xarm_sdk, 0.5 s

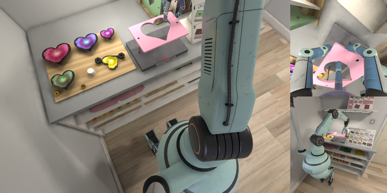R 526 -205 988, -6 5 -100, -100 -6 6, 47, tips 0 -28 146, 26 16 146, -30 18 146. Base. Head -27 69. Camera 24 185 1472, 32 -16 -93, -45 -89 0
arm.set_servo_cartesian([525.7, -204.5, 988.3, 176.7, 3.0, -86.8])
arm.set_gripper_position(280)
arm.move_thumb(0.0, -28.5, 145.7)
arm.move_index(26.2, 16.2, 145.7)
arm.move_middle(-30.0, 17.7, 146.0)
base.move(0.0, 0.0, 0.0)
head.move(-26.8, 68.7)

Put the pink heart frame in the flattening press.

arm.set_servo_cartesian([525.6, -204.7, 971.1, 176.6, 3.3, -86.7])
arm.set_gripper_position(190)
arm.move_thumb(-1.0, -10.5, 139.7)
arm.move_index(-6.8, 5.0, 129.7)
arm.move_middle(7.4, -0.3, 122.6)
base.move(-0.1, 0.0, 0.0)
head.move(-26.7, 68.7)
